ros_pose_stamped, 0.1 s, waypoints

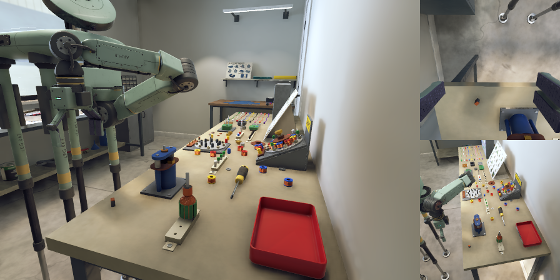R 368 -282 156, 0 0 -100, 0 100 0, 120. Base. Camera 911 -759 331, -30 92 -26, 95 31 1
pose: {position: {x: 0.3685, y: -0.2819, z: 0.1562}, orientation: {x: 0.000, y: 1.000, z: 0.000, w: 0.000}}
gripper: {position: 0.1200}
base: {forward: 0.0000, left: 0.0000, turn_left: 0.000}

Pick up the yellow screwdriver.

idle: true
